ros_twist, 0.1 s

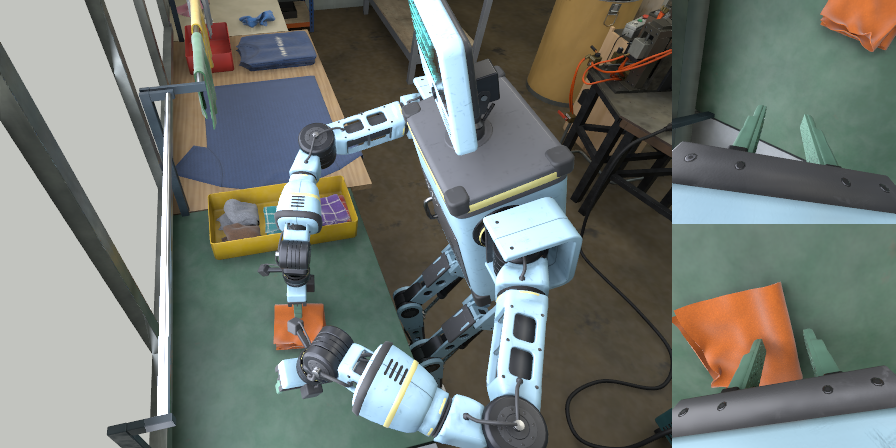R 485 65 24, 2 6 -100, -13 -99 -6, 48. L 527 337 163, 34 -16 -93, -94 -13 -32, 44. Base. Camera 522 714 1086, -14 -65 -75, -98 19 2

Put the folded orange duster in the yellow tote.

right_twist: {linear: {x: -0.001, y: 0.005, z: -0.012}, angular: {x: 0.00, y: 0.00, z: 0.00}}
right_gripper: {position: 0.048}
left_twist: {linear: {x: 0.000, y: 0.000, z: 0.000}, angular: {x: 0.00, y: 0.00, z: 0.00}}
left_gripper: {position: 0.044}
cmd_vel: {linear: {x: 0.000, y: 0.000}, angular: {z: 0.00}}
